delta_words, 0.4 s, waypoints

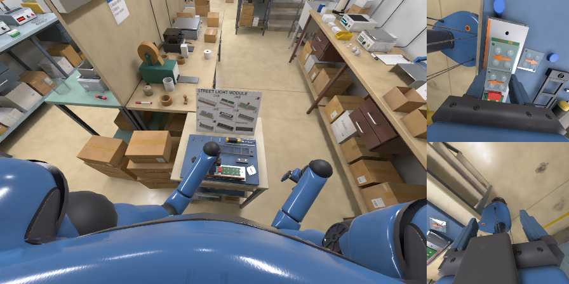R 414 746 208, 0 100 0, 79 0 -61, 94. L -7 773 309, 0 100 0, 10 0 100, 49. Base. Camera 845, 0 84 54, 100 0 0

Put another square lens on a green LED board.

R right 0 L up 4 tipaway 0 open 15 B500500500
